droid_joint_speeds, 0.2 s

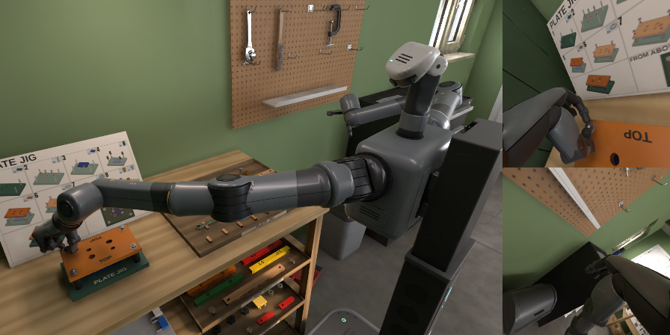R joints 44 104 -56 133 44 -98 105, 475 -470 140, -5 -36 -93, 49 -82 29, 96, tips 17 -13 122, 29 106 123, 6 107 125, -18 107 121. L joints 55 83 -68 44 95 -41 11, 570 777 75, 3 5 -100, -82 -57 -6, 3, tips 17 -31 108, 25 -55 110, 6 -45 64, -14 -43 56. Torso joints 625. Base. Camera -226 828 687, 64 -59 -49, -67 -74 1

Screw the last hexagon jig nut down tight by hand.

[0.00, 0.00, 0.00, 0.00, 0.00, 0.00, 0.00, 0.00, 0.000, 0.000, 0.000, 0.000, 0.000, 0.000, 0.000, 0.000, 0.000, 0.000, 0.000, 0.000, 0.00, 0.00, 0.00, -0.01, 0.00, 0.00, 0.00, 1.00, -0.006, 0.063, 0.028, 0.005, -0.068, 0.048, 0.000, 0.000, 0.000, 0.000, 0.000, 0.000, 0.000, 0.000, 0.000, 0.00]
